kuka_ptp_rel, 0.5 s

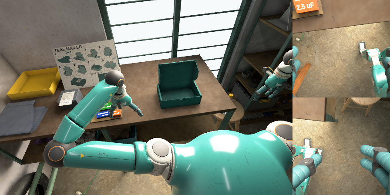R joints 122 118 -59 130 -60 100 -54, 351 -350 959, 7 2 -100, 16 -99 0, 60, tips 0 -39 145, 12 38 146, -12 38 146. L joints 116 118 -53 128 -59 101 -55, 352 352 965, 6 -1 -100, -17 -99 0, 126, tips 0 75 145, 12 -74 147, -12 -74 147. Torso joints 308. Base. Camera -125 260 1562, 69 -3 -72, -11 -99 -7

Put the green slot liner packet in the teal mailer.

R: PTP_REL {A1 -0.06, A2 -0.11, A3 -0.03, A4 -0.09, A5 -0.07, A6 -0.01, A7 0.00}
R: GRIP(60.7)
L: PTP_REL {A1 -0.05, A2 -0.11, A3 -0.04, A4 -0.09, A5 -0.08, A6 -0.01, A7 -0.01}
SET_base({forward 43.3, left -9.0, turn_left -0.11})
